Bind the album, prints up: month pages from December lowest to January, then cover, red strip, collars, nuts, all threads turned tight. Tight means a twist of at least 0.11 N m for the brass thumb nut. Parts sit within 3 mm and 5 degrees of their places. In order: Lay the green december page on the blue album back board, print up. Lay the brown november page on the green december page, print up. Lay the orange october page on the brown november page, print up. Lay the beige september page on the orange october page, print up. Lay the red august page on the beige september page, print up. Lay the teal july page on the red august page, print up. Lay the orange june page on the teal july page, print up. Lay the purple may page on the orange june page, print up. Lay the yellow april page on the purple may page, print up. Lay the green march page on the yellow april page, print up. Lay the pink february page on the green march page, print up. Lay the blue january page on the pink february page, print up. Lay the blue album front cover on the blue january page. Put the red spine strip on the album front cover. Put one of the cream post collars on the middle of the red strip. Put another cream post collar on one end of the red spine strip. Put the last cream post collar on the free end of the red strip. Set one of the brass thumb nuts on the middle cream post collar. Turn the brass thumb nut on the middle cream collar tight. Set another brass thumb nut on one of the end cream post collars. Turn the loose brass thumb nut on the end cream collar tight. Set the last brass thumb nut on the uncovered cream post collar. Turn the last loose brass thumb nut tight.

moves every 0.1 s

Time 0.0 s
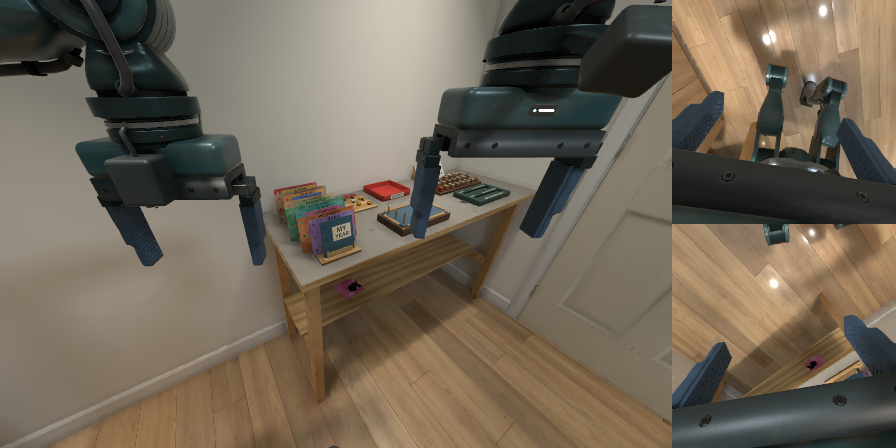C530 R540531300500600500400500500110e604489266 L467540301501600500600499500110e397498274 E500530

hold
R500498500 L500498500
R500493500e500493500 L500493500e500493500
R500485500e500484500 L500485500e500484500
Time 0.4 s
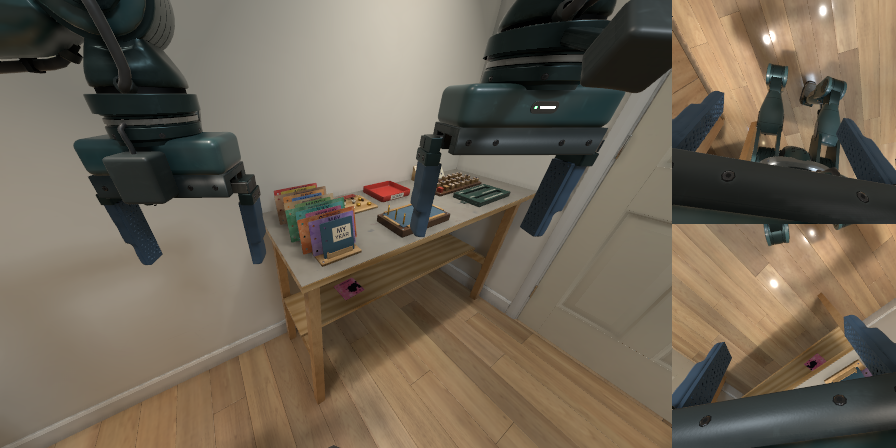C530 R540530300500600500400500500110e604490265 L467539301501600500600499500110e397499274 E500530

R500479500e500479500 L500479500e500479500
R500474500e499478500 L500474500e501478500
R500475500e499479500 L500475500e501479500
R500478500e500480500 L500478500e500479500
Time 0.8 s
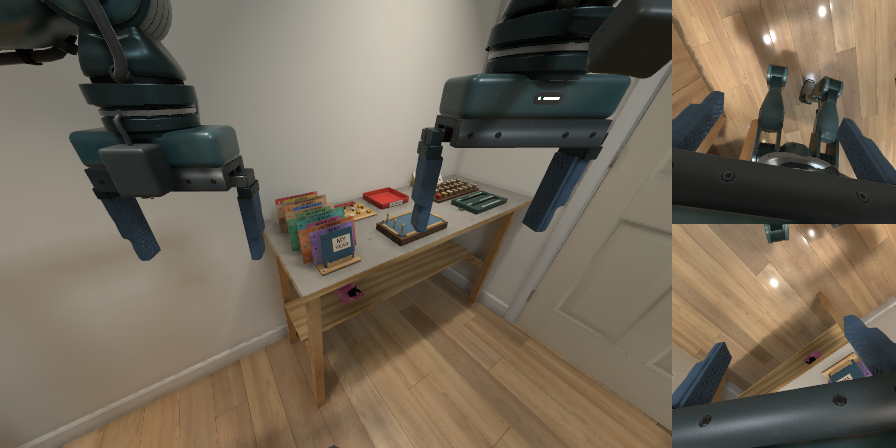C530 R540529300500600500400500500110e604490265 L467538301501600500600499500110e397498274 E500530

R500480500e500480500 L500481500e500479500
R500481500e500479500 L500481500e500479500
R500480500e500479500 L500480500e500480500
R500479500e500479500 L500479500e500479500
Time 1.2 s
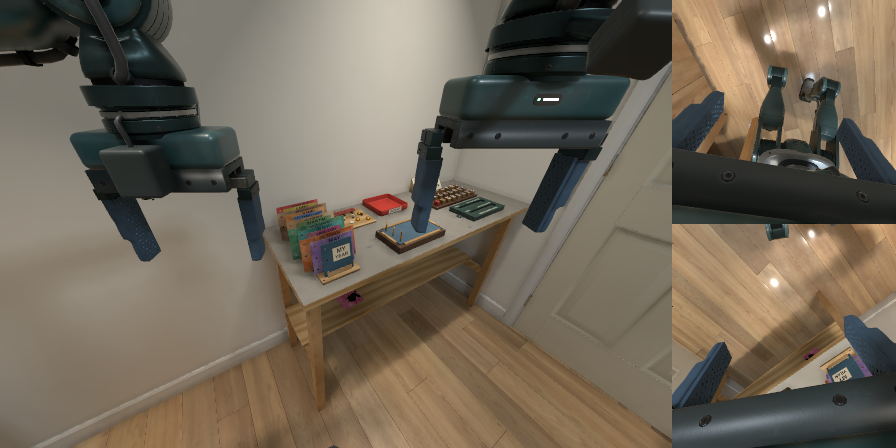C530 R540529300500600500400500500110e604490265 L467538301501600500600499500110e397498273 E500530

R500479500e500479500 L500479500e500479500
R500480500e500479500 L500480500e500479500
R500482500e501480500 L500482500e500480501
R500488500e501482501 L500487500e499483501
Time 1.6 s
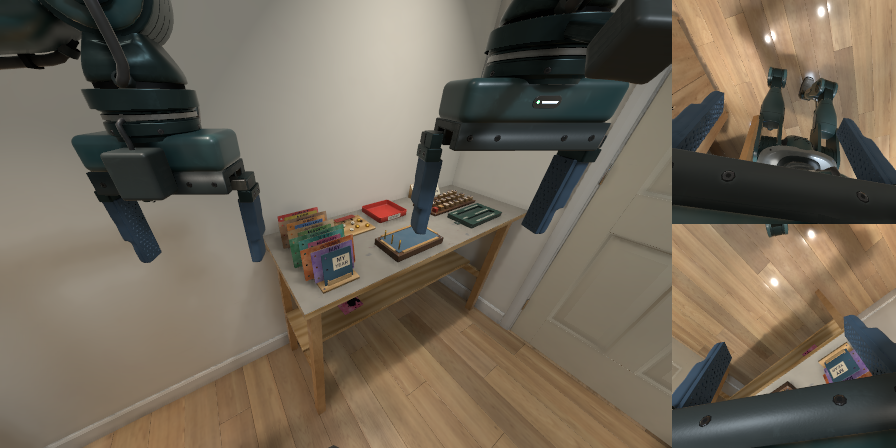C530 R540530300500600500400500500110e604490265 L467539301501600500600499500110e397498274 E500530

R500494500 Le499491501
L500499500
hold
hold
hold
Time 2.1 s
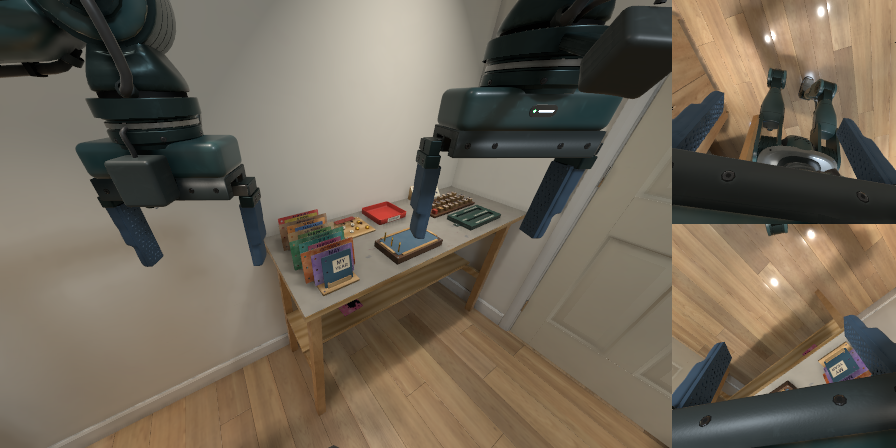C530 R540531300500600500400500500110e604489266 L467540301501600500600499500110e397498274 E500530

hold
B500499501
B501497502
B503495504
B504493506
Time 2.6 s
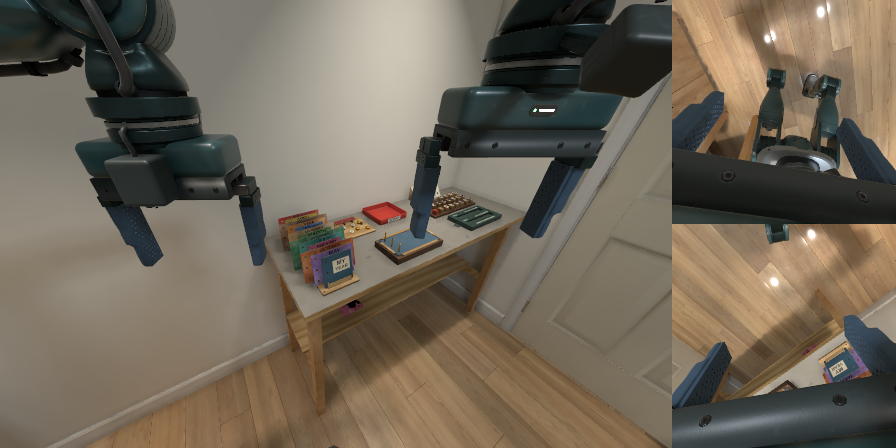C530 R540531300500600500400500500110e604489266 L467540301501600500600499500110e397498274 E500530

B505491507
B505489509
B506487511
B507484513
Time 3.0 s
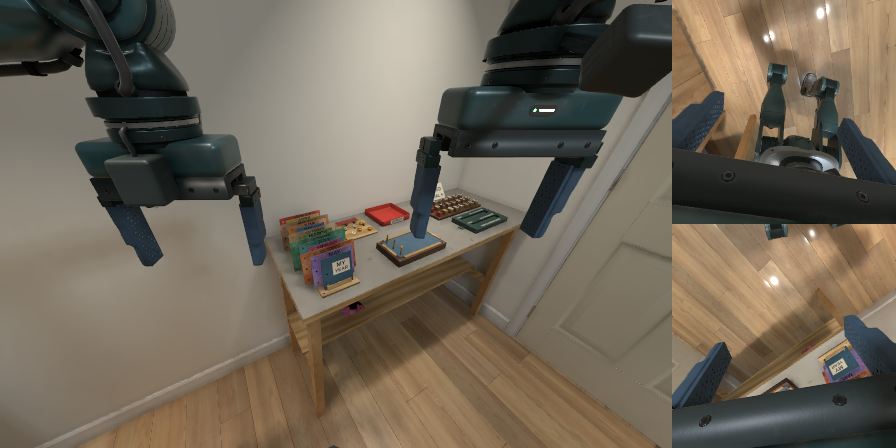C530 R540531300500600500400500500110e604489266 L467540301501600500600499500110e397498274 E500530

B509482514
B510481515
B511479517
B511477519
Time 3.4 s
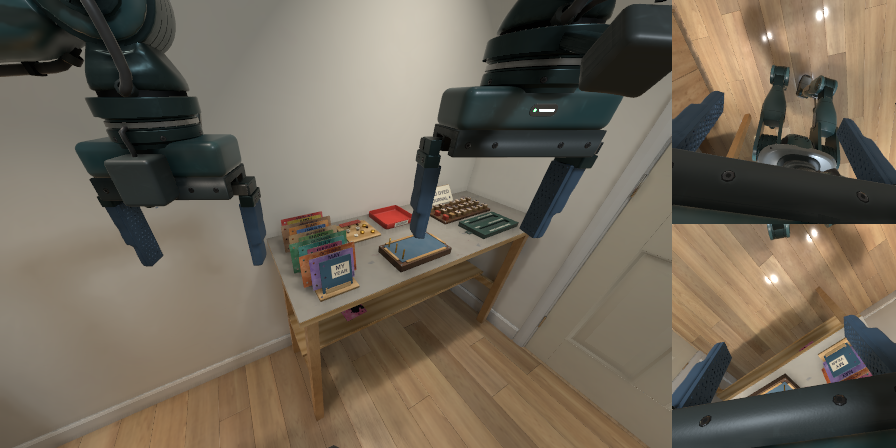C530 R540531300500600500400500500110e605489265 L467540301501600500600499500110e397498274 E500530

B512475520
B513474521
B514473522
B515471524
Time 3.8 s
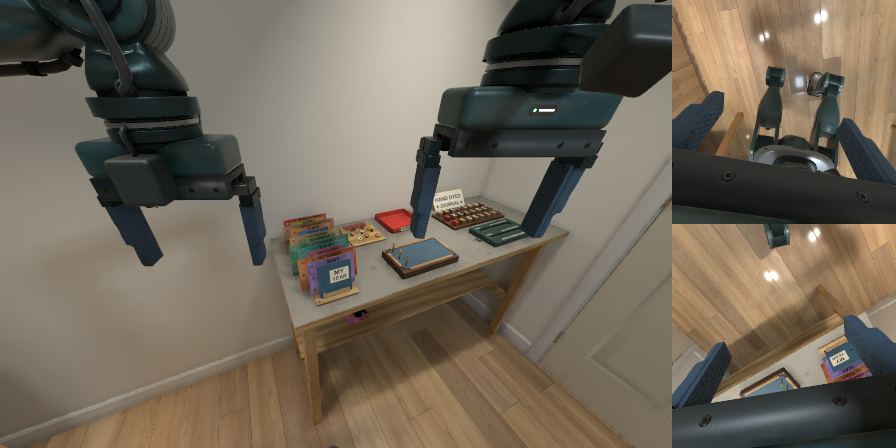C530 R540531300500600500400500500110e604489266 L467540301501600500600499500110e397498274 E500530

B516469525
B516468526
B517467527
B517466528
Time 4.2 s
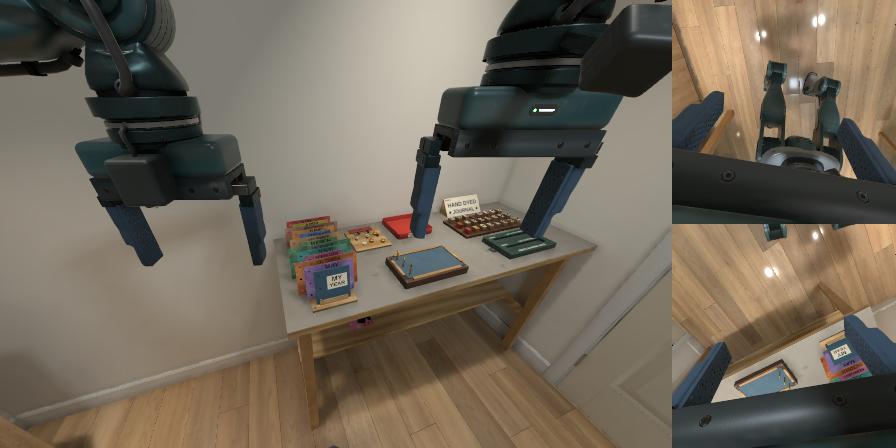C530 R540531300500600500400500500110e604489266 L467540301501600500600499500110e397498274 E500530

B518465529
B519463530
B519462531
B519462531
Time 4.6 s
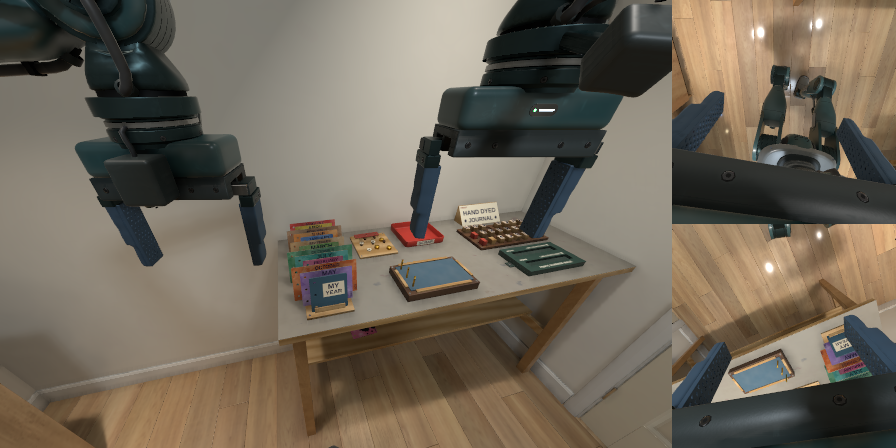C530 R540531300500600500400500500110e604489265 L467540301501600500600499500110e397498274 E500530

B520462531
B520461532
B520461532
B520460532
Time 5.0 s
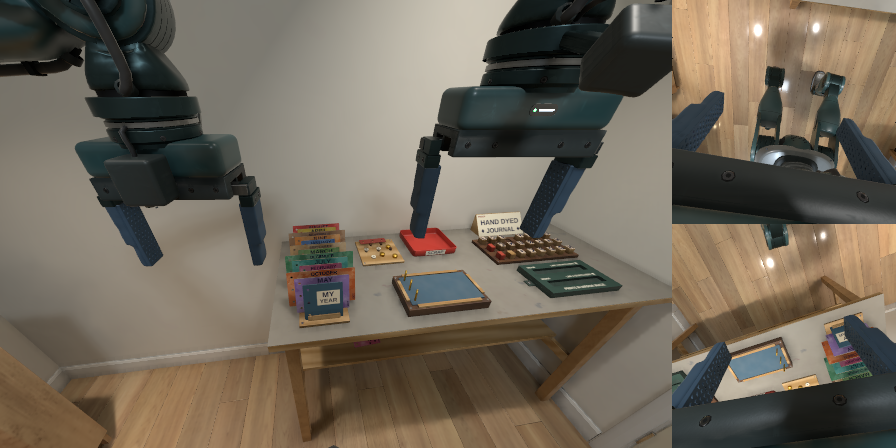C530 R540531300500600500400500500110e604489265 L467540301501600500600499500110e397498274 E500530

B521460532
B521460533
B521460533
B520461532
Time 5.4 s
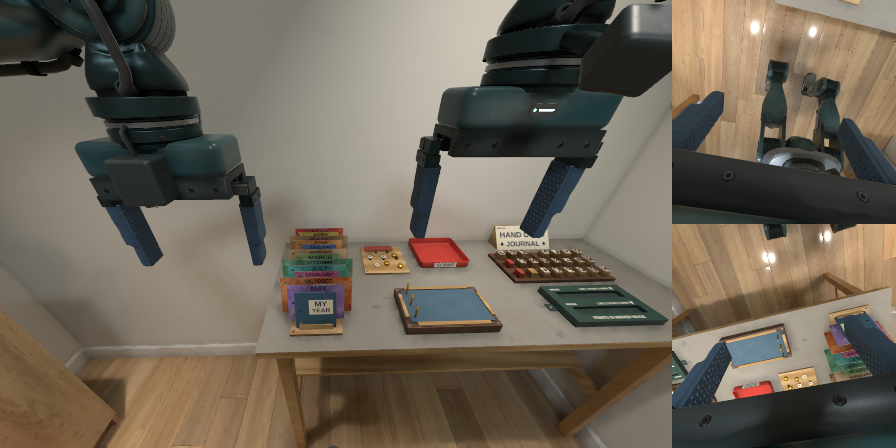C530 R540531300500600500400500500110e604489265 L467540301501600500600499500110e397498274 E500530

B520461532
B520461532
B520461532
B520462531
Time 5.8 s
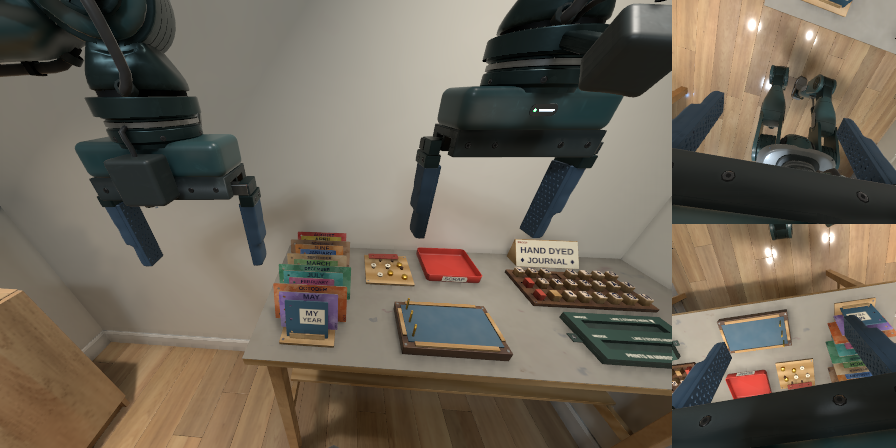C530 R540531300500600500400500500110e604489265 L467540301501600500600499500110e397498274 E500530

B519463530
B519463530
B518464530
B518465529
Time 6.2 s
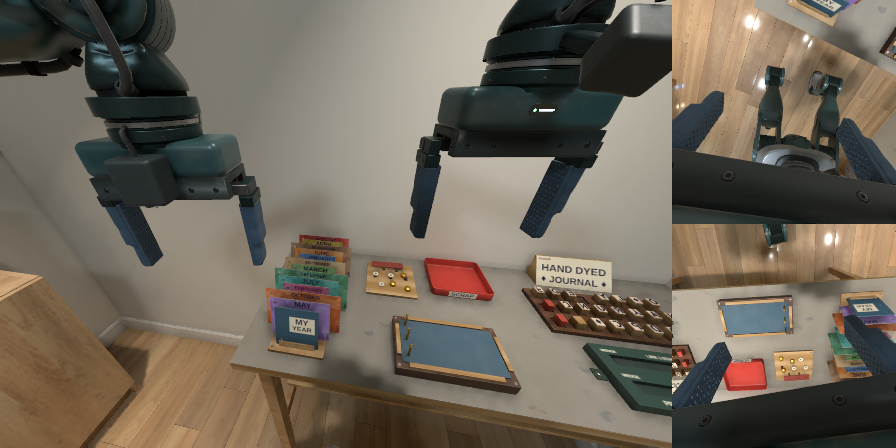C530 R540531300500600500400500500110e604489266 L467540301501600500600499500110e397498274 E500530

B517466527
B516468526
B516469525
B515470524
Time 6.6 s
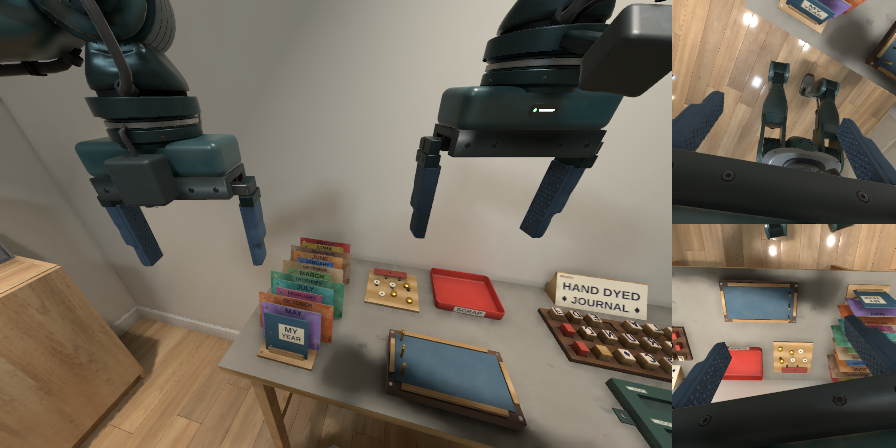C530 R540531300500600500400500500110e604489266 L467540301501600500600499500110e397498274 E500530

B514472523
B513474522
B513475521
B512476519
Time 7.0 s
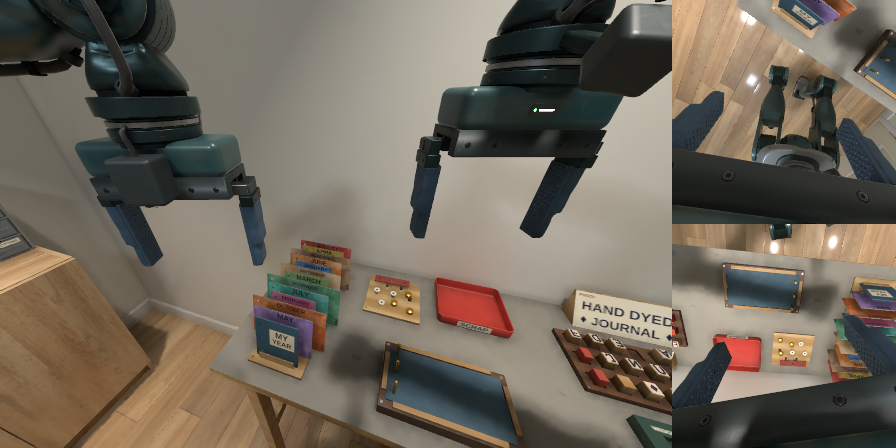C530 R540531300500600500400500500110e605489266 L467540301501600500600499500110e397498274 E500530

B511478517
B510480516
B509482515
B508484513
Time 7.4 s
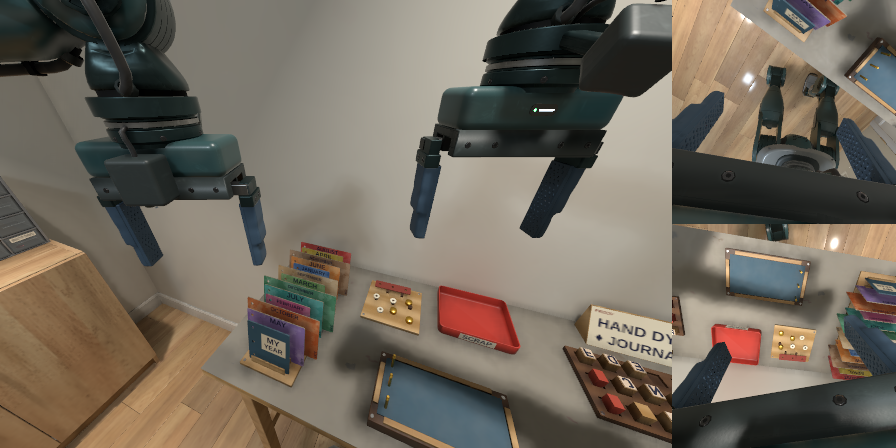C530 R540531300500600500400500500110e604489265 L467540301501600500600499500110e397498274 E500530

B507486511
B506488510
B505490509
B503492507
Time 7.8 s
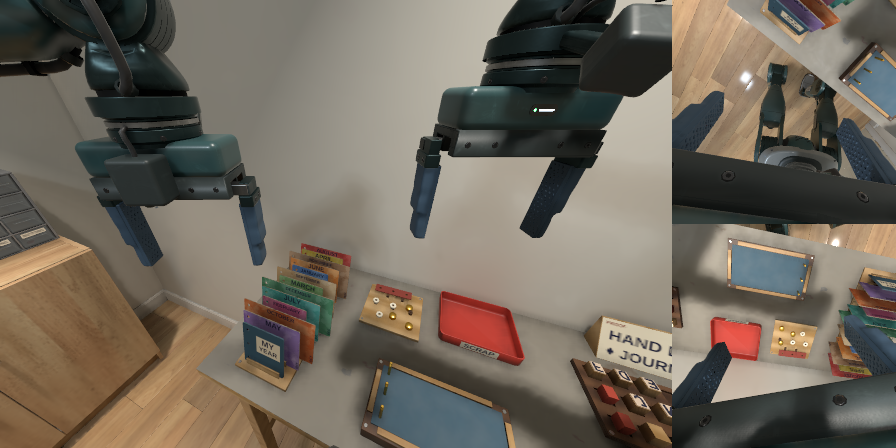C530 R540531300500600500400500500110e604489265 L467540301501600500600499500110e397498274 E500530

B502494504
B502496502
hold
hold
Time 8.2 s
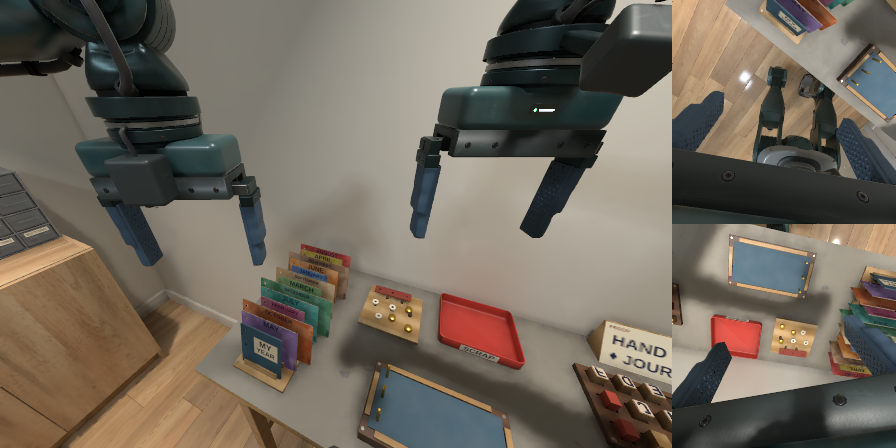C530 R540531300500600500400500500110e604489265 L467540301501600500600499500110e397498274 E500530

hold
hold
hold
E499501
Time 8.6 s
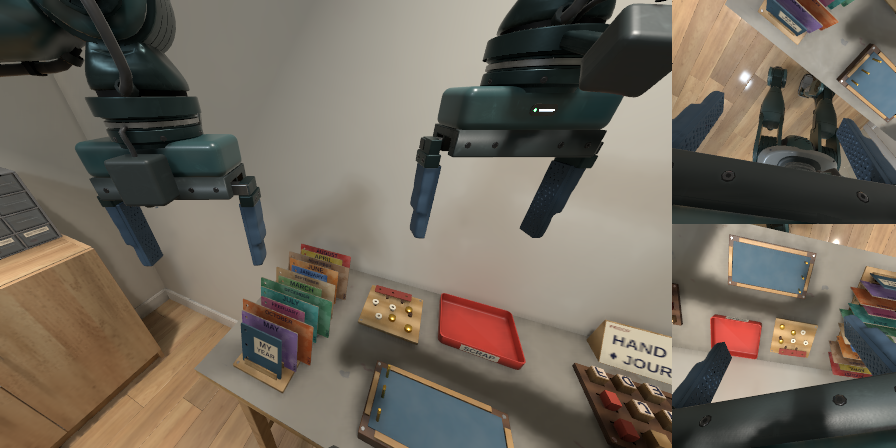C530 R540531300500600500400500500110e604489265 L467540301501600500600499500110e397498274 E500530

E493515
E482539
E472561
E471564
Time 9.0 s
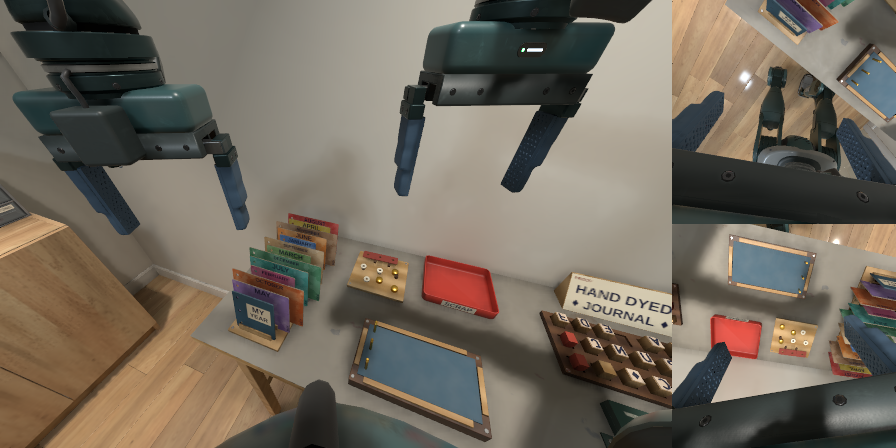C539 R534527304500600500400500492110e601485275 L462536299501600500600499508110e394494267 E495540

E479546
hold
hold
hold
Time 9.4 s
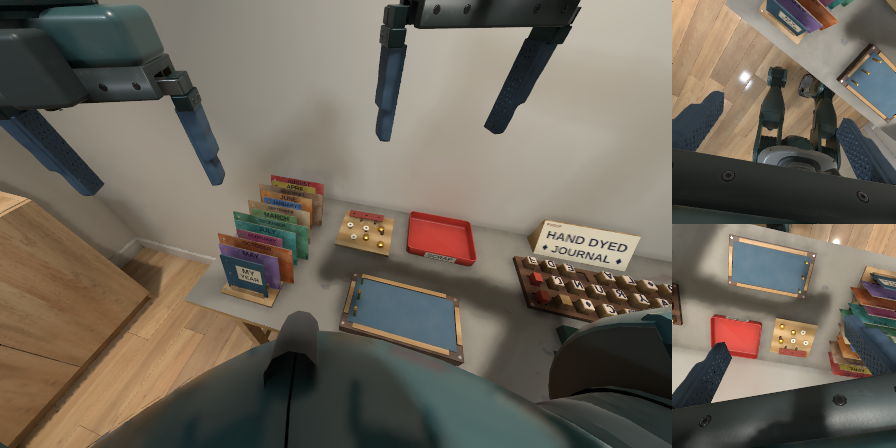C546 R530525307500600500401500487110e599483281 L458534299501600500599499513110e392492263 E492547

hold
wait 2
R499503501499502501460
R497507502497505502460
R495512504495509504460
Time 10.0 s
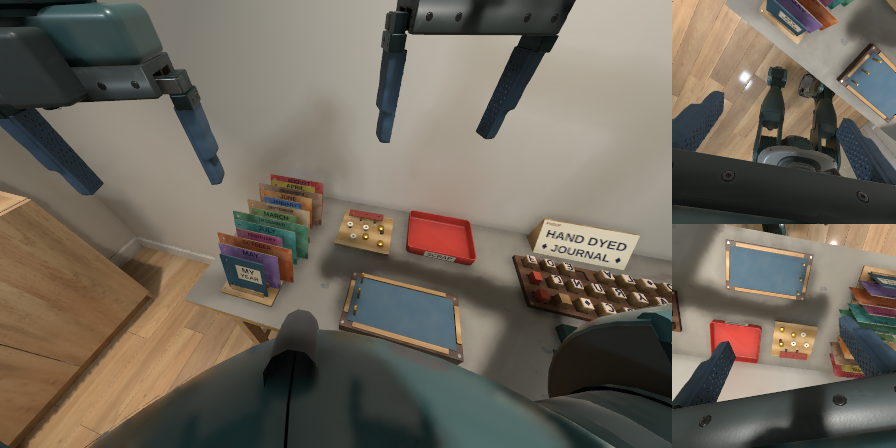C546 R529527308497600497400497492097e599484282 L458534299501600500599499513110e392492263 E492547

R492516506493513506460
R491519506491514507460
R490520507491515507460
R490522508491516507460e503509507
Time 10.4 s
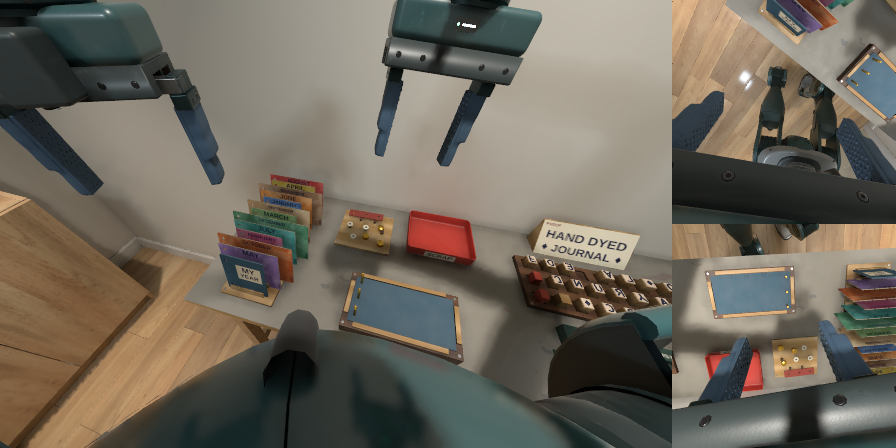C546 R525535311485598486402488515061e600488286 L458534299501600500599499513110e392492263 E492547

R490523508491516507460e503509507
R489523509492515507460e504511509
R489523510492515507468e504512509
R489523510491515507500e504513509
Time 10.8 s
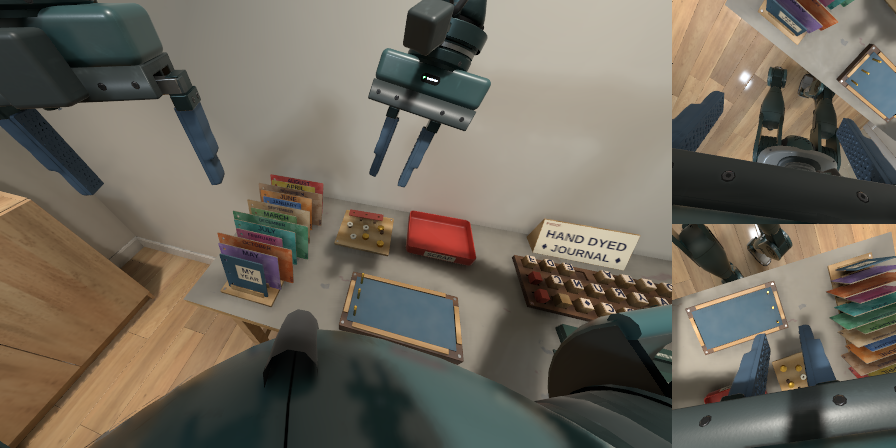C546 R520545315471593478410481539025e601492290 L458534299501600500599499513110e392492263 E492547

R488523509491515508500e504514509
R488523510491516508500
R489523510492516507500
R489523511492516507500
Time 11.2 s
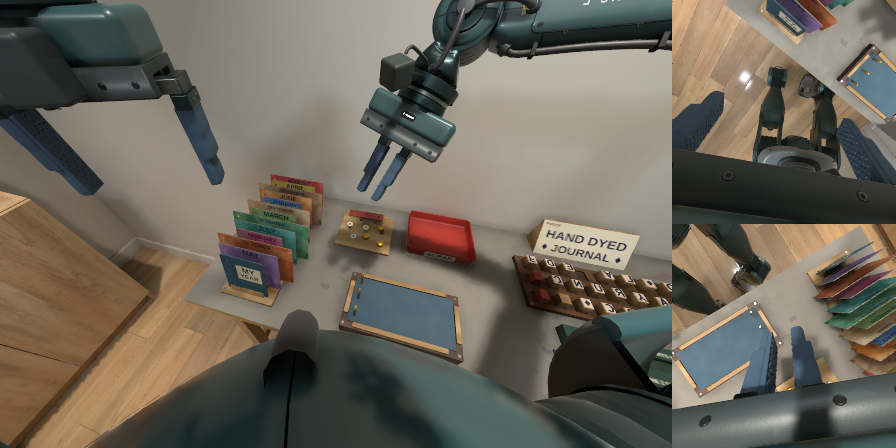C546 R515555319456586475424479562015e603498294 L458534299501600500599499513110e392492263 E492547

R489522511491515507500
R489522511491515507500
R489523511492516507500e501513507
R489523511492516507500e502513506
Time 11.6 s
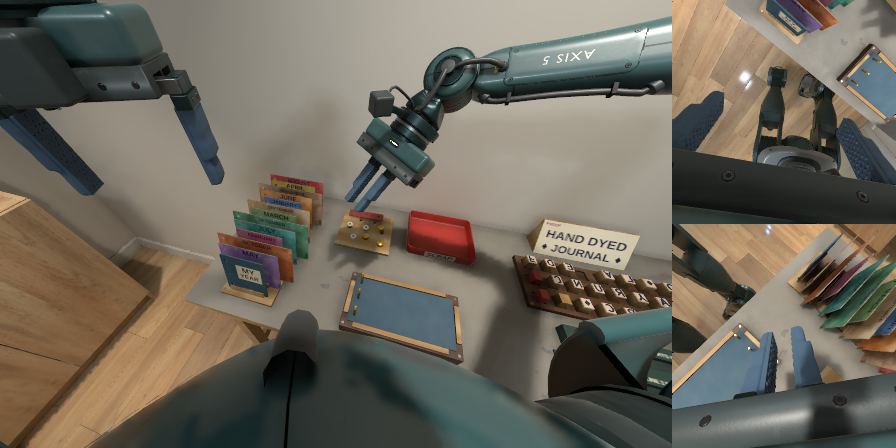C546 R510565324441577476444481580015e604505297 L458534299501600500599499513110e392492263 E492547

R489522511491515507500e502516507
R489522511491515507500e503518507
R489523511492516507500e502518507
R490522511492516507500e502518506
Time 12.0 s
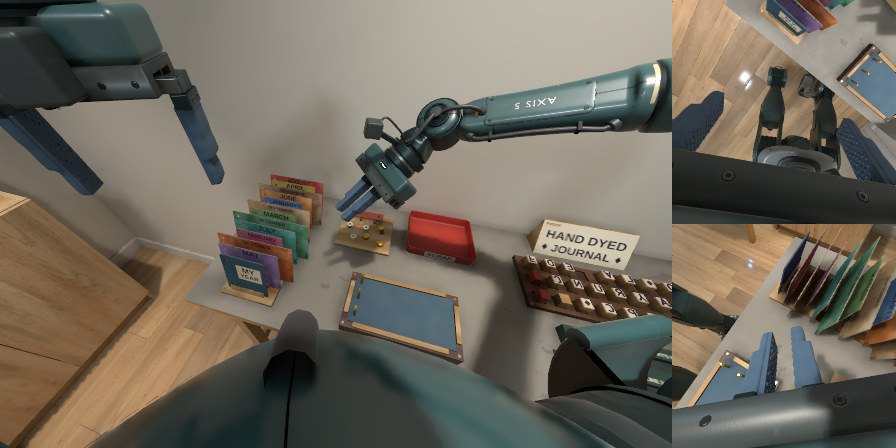C546 R505575329428567482466488593015e604513301 L458534299501600500599499513110e392492263 E492547

R490521511491515508500e500519507
R490522512491515508500e500521507
R490522512492516507500e501523506
R490521512492516507500e499522506
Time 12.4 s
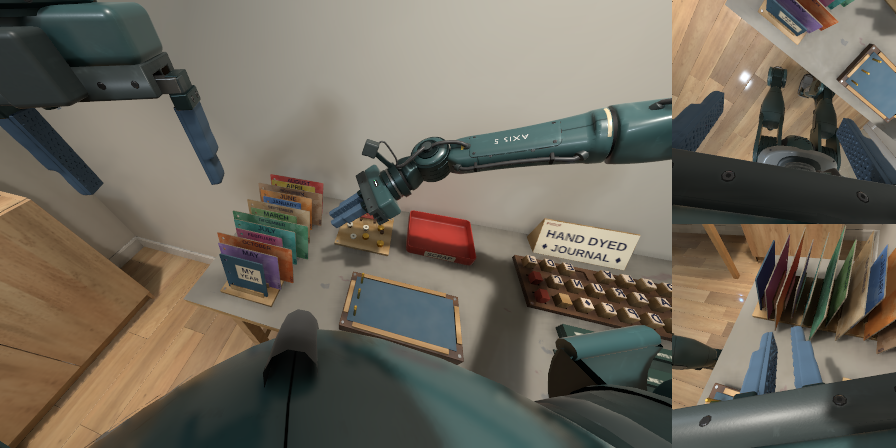C546 R501585334418557492489498599015e605521304 L458534299501600500599499513110e392492263 E492547

R490521512491515507500e499524506
R490522512491515507500
R490522512492516507500
R491521512492516507500
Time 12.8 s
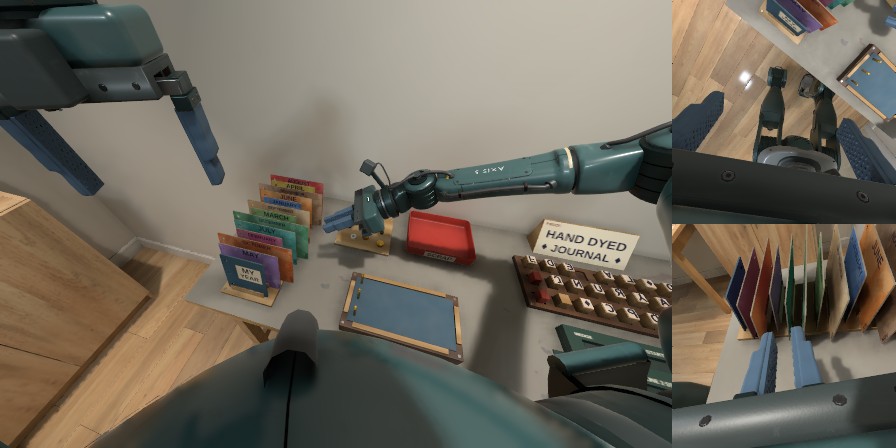C546 R497594340412548505512512599015e604533306 L458534299501600500599499513110e392492263 E492547

R491521512492515507500
R489519511493512506500
R488516509494510504500
R489511506497506503500
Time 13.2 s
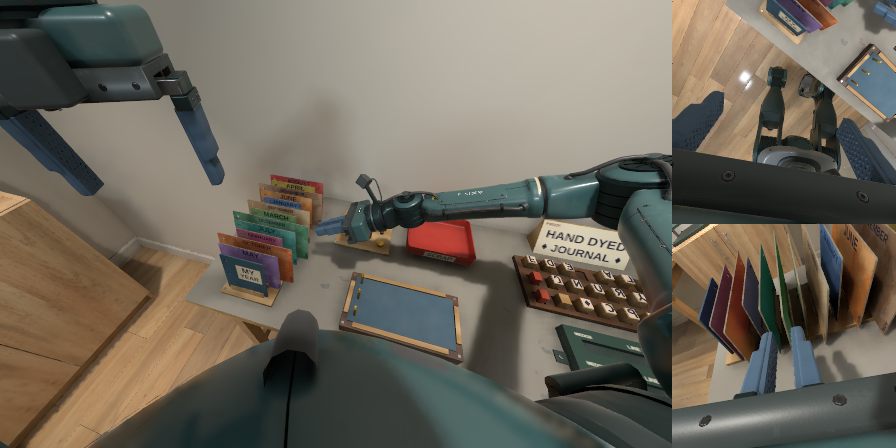C546 R492602344411542516527523593015e602545307 L458534299501600500599499513110e392492263 E492547

R492506503
R495503500
hold
R500500500
hold
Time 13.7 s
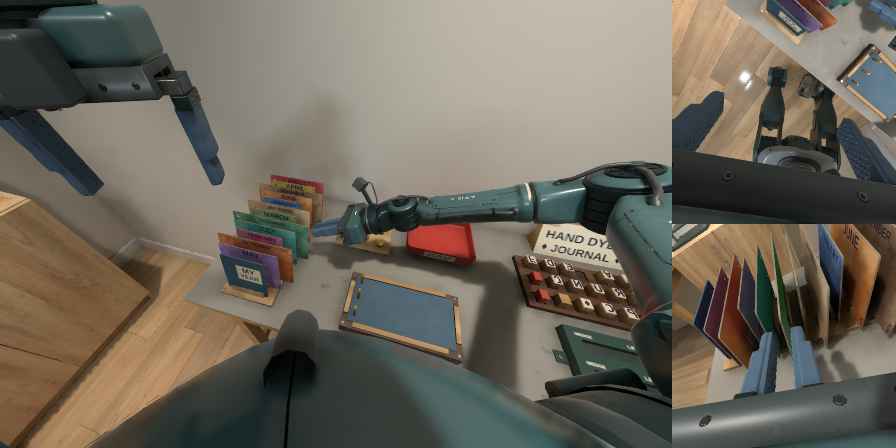C546 R491603345410541516527523593015e601548307 L458534299501600500599499513110e392492263 E492547

R500500500
R496503500499501500500
R492507500
R486509501
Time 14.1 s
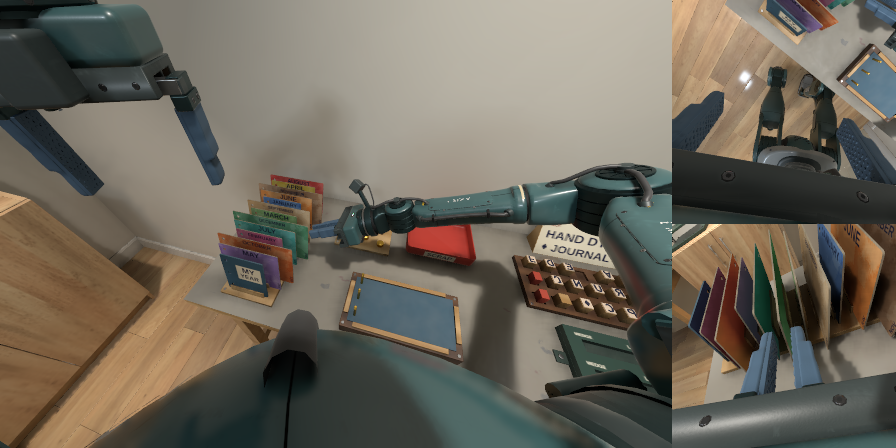C546 R488605345410541517528524593015e599550308 L458534299501600500599499513110e392492263 E492547

R481510502
R483509502
R488506502
R494503501
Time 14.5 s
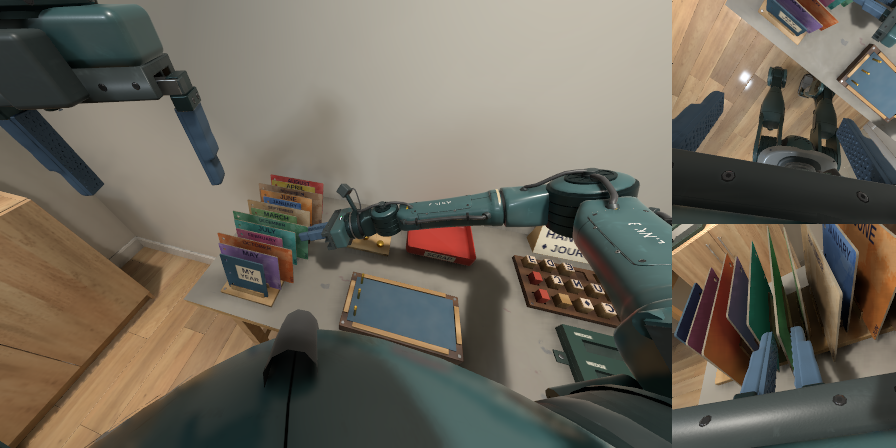C546 R482608346410541517528524593015e593553311 L458534299501600500599499513110e392492263 E492547

hold
hold
R500499500499500500485
hold
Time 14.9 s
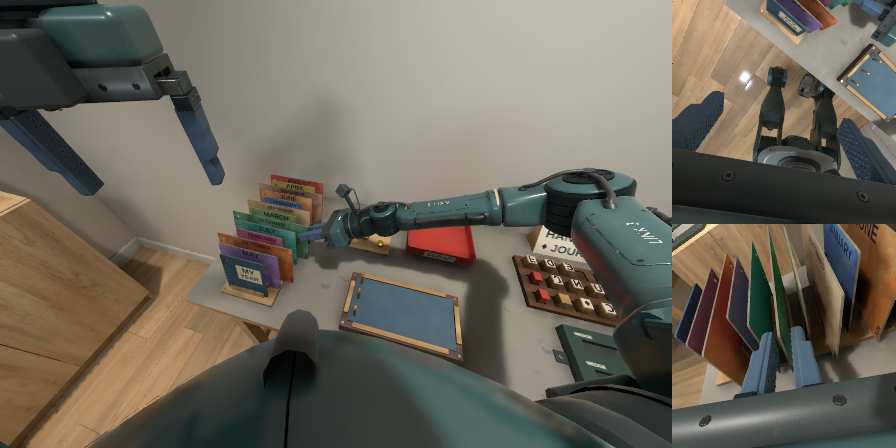C546 R482608346410541516528525593011e593553311 L458534299501600500599499513110e392492263 E492547

R500500500500500500500
hold
hold
hold
R502496501
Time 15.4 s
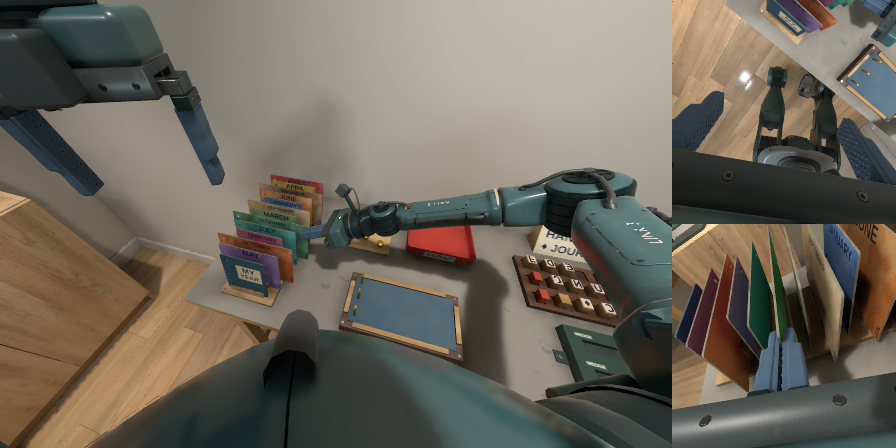C546 R482608346410541517528524593001e593553311 L458534299501600500599499513110e392492263 E492547

R504491502
R512484501
R522480499
R535478496
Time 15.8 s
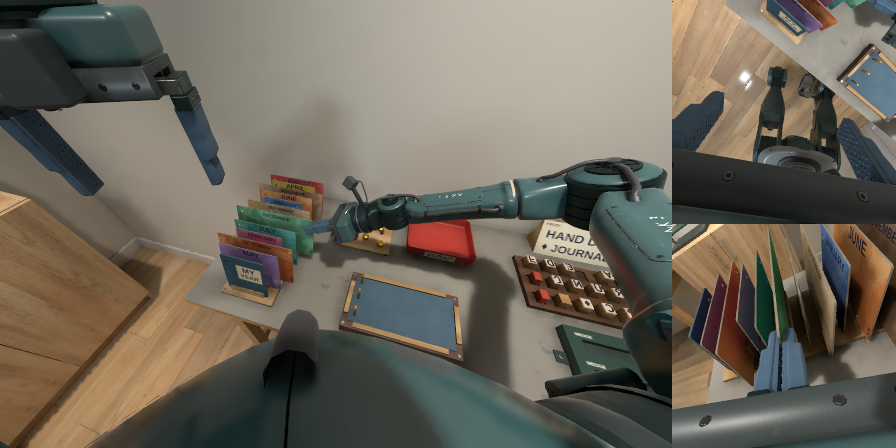C546 R487602346410541516528524593001e598548309 L458534299501600500599499513110e392492263 E492547

R544478494
R549480492
R551481490
R552484489e537485464
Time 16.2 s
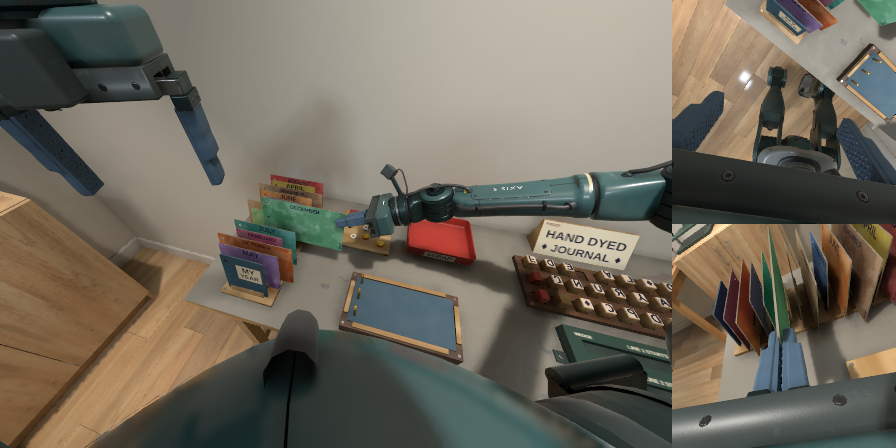C546 R507593342410541517528524593001e614539297 L458534299501600500599499513110e392492263 E492547

R552489488e533488461 Le501500500
R550495486498500500500
R546499484496500501500
R536500483491500502500
